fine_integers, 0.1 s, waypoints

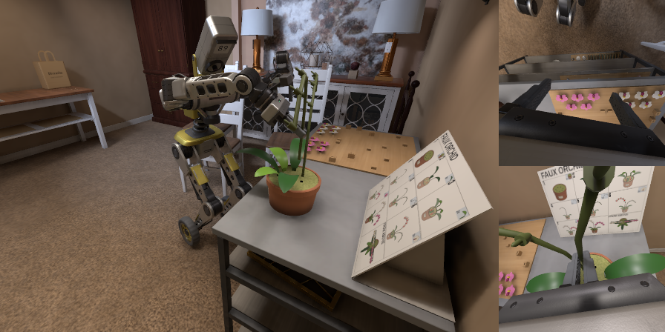R 722 -162 1019, 64 42 -64, 50 -86 -7, 7. L 302 279 978, 14 0 -99, 0 100 0, 110. Base. Camera 1086 -712 1244, -64 61 -46, 69 73 0
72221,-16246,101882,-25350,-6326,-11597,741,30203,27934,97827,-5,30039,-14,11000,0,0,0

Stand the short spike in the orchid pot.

73635,-16206,97882,-25397,-6139,-11586,0,30194,27928,97834,-1,30050,3,11000,-5,-1,-3
